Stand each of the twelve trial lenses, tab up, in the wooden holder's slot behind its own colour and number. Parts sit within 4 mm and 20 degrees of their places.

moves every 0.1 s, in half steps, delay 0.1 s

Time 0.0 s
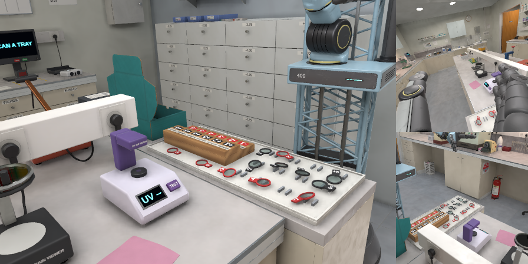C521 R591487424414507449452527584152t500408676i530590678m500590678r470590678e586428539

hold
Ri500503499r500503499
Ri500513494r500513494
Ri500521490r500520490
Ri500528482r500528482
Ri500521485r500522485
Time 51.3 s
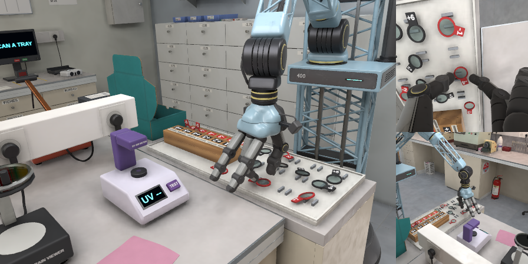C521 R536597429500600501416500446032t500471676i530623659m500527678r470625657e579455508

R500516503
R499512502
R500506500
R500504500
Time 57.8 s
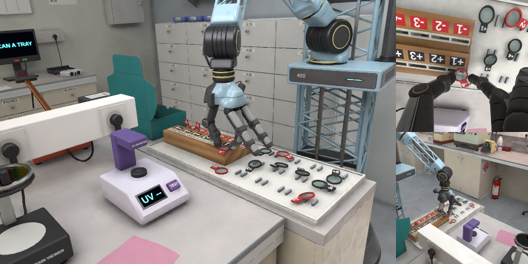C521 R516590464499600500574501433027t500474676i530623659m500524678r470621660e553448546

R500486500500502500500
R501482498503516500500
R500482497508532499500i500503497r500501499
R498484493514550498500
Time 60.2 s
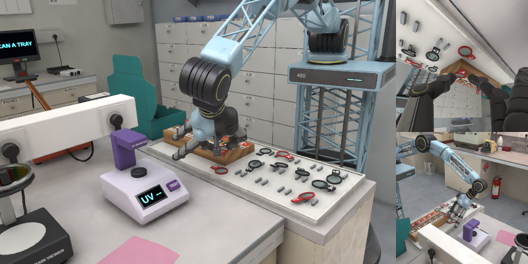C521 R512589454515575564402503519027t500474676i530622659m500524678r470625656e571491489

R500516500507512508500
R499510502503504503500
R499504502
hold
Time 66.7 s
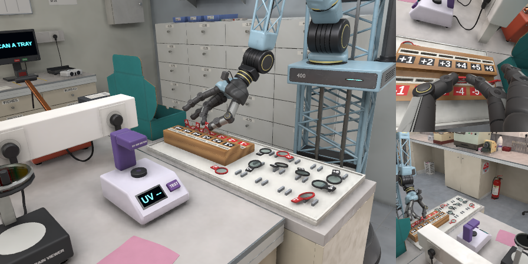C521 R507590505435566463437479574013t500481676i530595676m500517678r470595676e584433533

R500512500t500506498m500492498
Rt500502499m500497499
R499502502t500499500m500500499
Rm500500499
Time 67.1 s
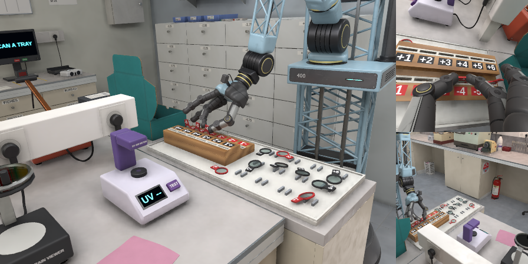C521 R507592505435566463437479574014t500480676i530595676m500518678r470595676e582435531

Rt500499500m500501500
Rt500499500m500501500
Rt500497500m500503500
Rt500496500m500503500
Ri500502499m500502500r500502499
Rt500498500i500515492m500501500r500515491
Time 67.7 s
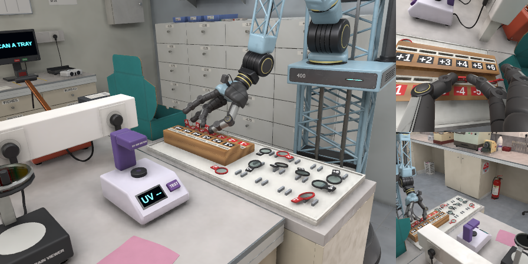C521 R507593505435566463437479574020t500477676i530595676m500521678r470595676e582435531

R503498500i500517491m500501500r500517491
R507486501i500517490r500517490
R511474499i500515490r500516489
R510470485507496498500i500513490r500511491
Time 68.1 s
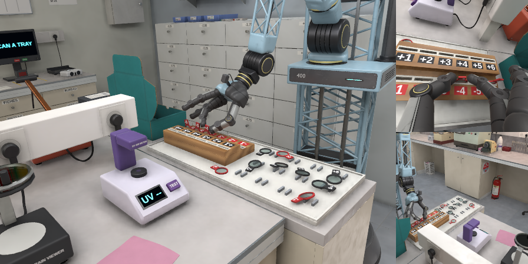C521 R508591505435566463437478574023t500475676i530612667m500522678r470612667e584432533

R504474463516490493500t500499500i500510492m500502500r500510492
R502480437527482486500
R503482423535474482500r500503497
R505486414539470480500t500499500r500501499
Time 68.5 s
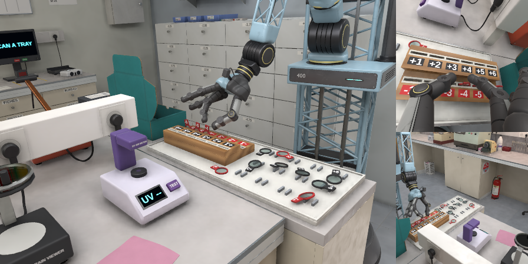C521 R509586498440573466431474567025t500475676i530623658m500523678r470624658e591428535

R503490410539468477500i500501499
R503496407538464474500r500504497
R501498409537462473500
R501504409535460472500r500502498
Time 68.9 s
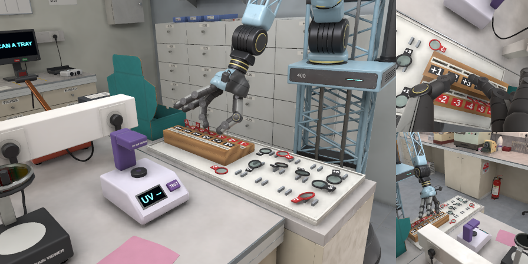C521 R510584478463590479411472537026t500474676i530624657m500524678r470624658e591429532

R504512408532458469500
R503526413528460469500
R503536423522462469500
R503546438517470475500
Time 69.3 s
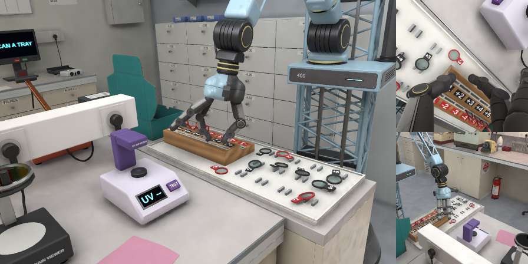C521 R511588460487599493401487504026t500474676i530625657m500524678r470625657e575442526

R502550456511478480500
R502546476507486488500
R500536490
R501520498
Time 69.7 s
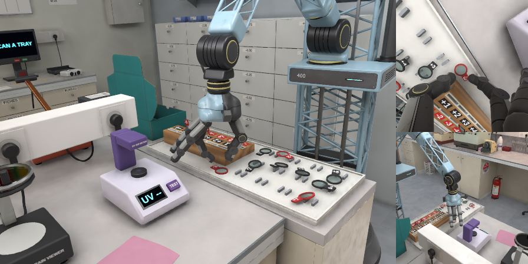C521 R512597452500600501401500489026t500474676i530625657m500524678r470625657e566453520

R501508498
R500502500
hold
hold
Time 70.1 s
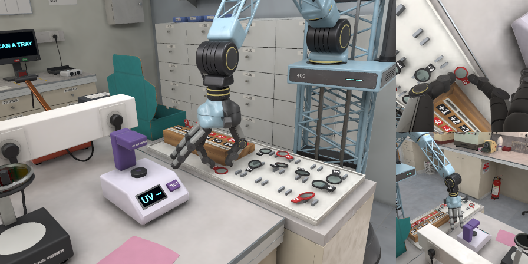C521 R512599452500600500401500489026t500474676i530625657m500524678r470625657e566454520

R500506503
R500514503
R500518500
R500514500
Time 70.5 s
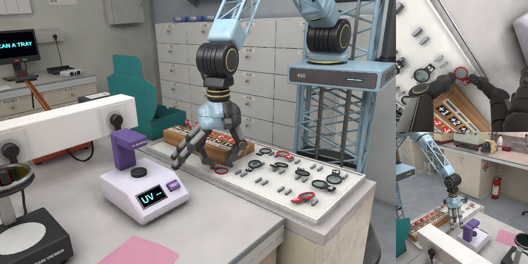C521 R512600452500600500401500490026t500474676i530625657m500524678r470625657e566454519

R500508500
R500506500
Rt500502500m500499500
Rt500505500m500496500
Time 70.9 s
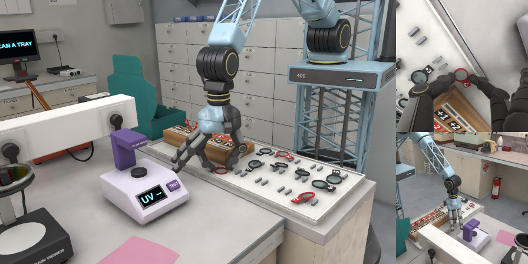C521 R512602452500600500401500490026t500474676i530625657m500524678r470625657e565455519

hold
Rm500496500
Rt500505500m500496500
Rt500506500m500495500
hold
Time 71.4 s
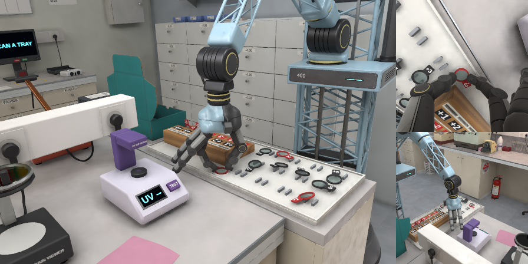C521 R512602452500600500401500489021t500476677i530625657m500521678r470625657e565455519

Rt500507499m500495500
Rt500507499m500494500
Rt500507499m500498500
Rt500503500m500500499
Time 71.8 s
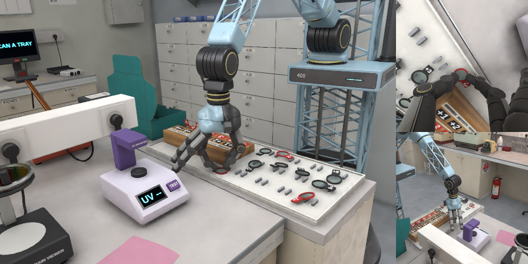C521 R512602452500600500401500490013t500482676i530625657m500519679r470625657e565455519

Rt500504499i500499501m500494498r500498502
Rt500505498i500493506m500490497r500493506
hold
Ri500492506r500493506
Ri500492506r500492506
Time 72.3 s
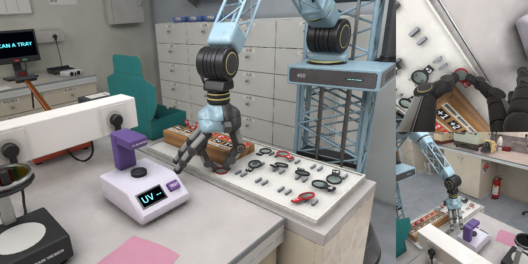C521 R512602452500600500401500490013t500481676i530618662m500518679r470619662e565455519

Ri500492506r500492506
R500506500i500492505r500493505
R500498500i500492505r500493505
R502488501i500492505
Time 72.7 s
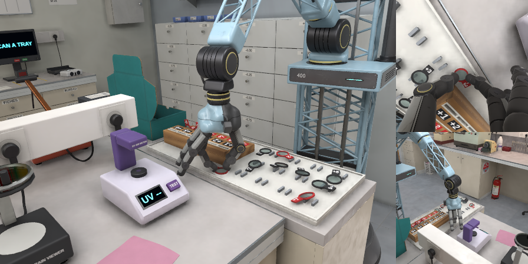C521 R512602452500600500401500490013t500481676i530608669m500518679r470610668e565455519

R500466503500494500500i500492504
R502448504498484499500
R502446510500460500500
R504454514500438500500
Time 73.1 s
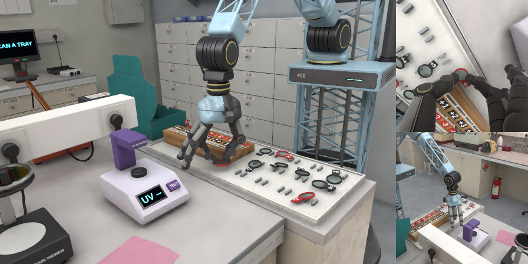C521 R512594452500600500402500481013t500481676i530601673m500518679r470607671e566452522

R503464515500426500500
R505474517500424500500e478486544
R505482517500424500500e476492542
R506486515500424500500e477496538
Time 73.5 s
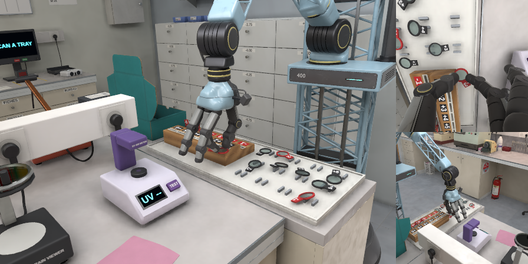C521 R513587456500600499425499434013t500481676i530600673m500518679r470607671e564447530

R506490515500424500500e478498534
R506494515500424500500e478500534
R503498515502424501500e477502532
R505500517502424501500
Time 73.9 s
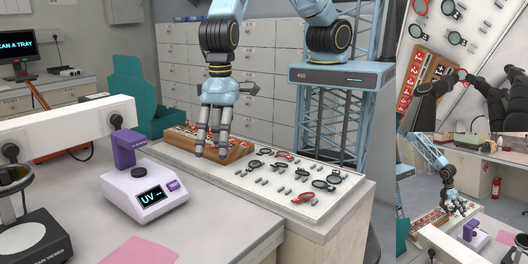C521 R514585459500600499471499404013t500481676i530600673m500518679r470607671e560446538

R506500515500424500500
R506504515500424500500
R504506514500428500500
R503508513500432500500
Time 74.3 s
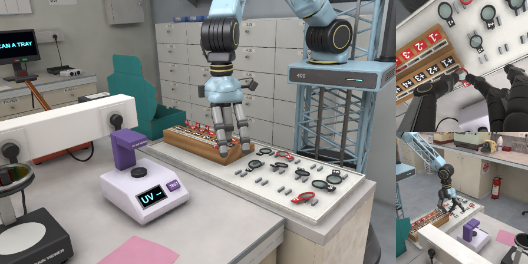C521 R515586462500600500526500404013t500481676i530600673m500518679r470607671e555447545

R502508510500442500500
R504508508500454500500
R503508505500470500500
R502508504500484500500
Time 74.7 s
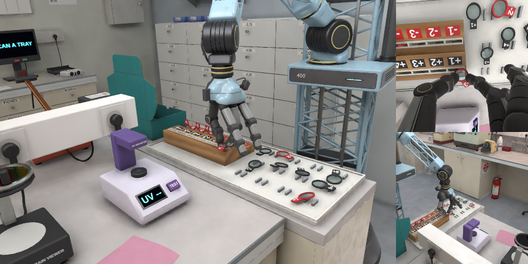C521 R515588464500600500561500421013t500481676i530600673m500518679r470607671e551449549

R502506501500492500500
R500502500
hold
hold
hold
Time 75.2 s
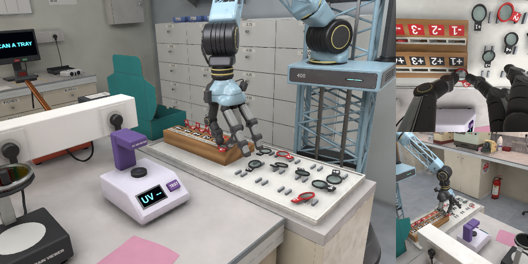C521 R515588464500600500565500424013t500481676i530600673m500518679r470607671e550450550

R501504498
R501508498
R500508497
R500506500i500500501r500501499
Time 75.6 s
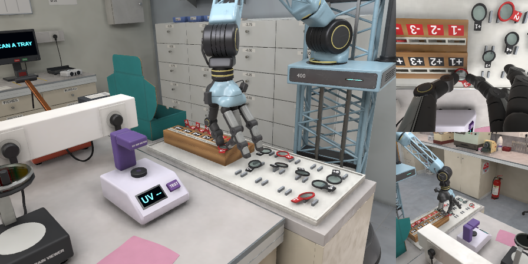C521 R516590464500600500565500424013t500481676i530600673m500518679r470607671e549450549

Rt500502498i500506497m500494497r500505496
Rt500497499i500513492m500501498r500510493
Rt500493499i500516490m500506499r500517487
Rt500493500i500516489m500507500
